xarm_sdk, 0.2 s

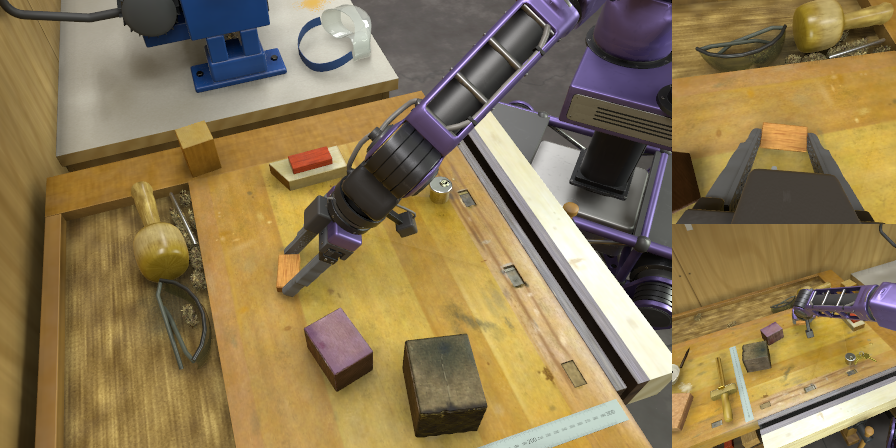R 330 700 18, 51 29 -81, 49 -87 -1, 54. Camera 44 1041 649, 33 -54 -78, -88 -47 -5
arm.set_servo_cartesian([330.3, 700.2, 17.5, -179.6, -35.9, 29.3])
arm.set_gripper_position(574)

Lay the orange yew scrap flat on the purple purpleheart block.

arm.set_servo_cartesian([321.9, 703.3, 42.5, -179.6, -35.9, 31.8])
arm.set_gripper_position(445)
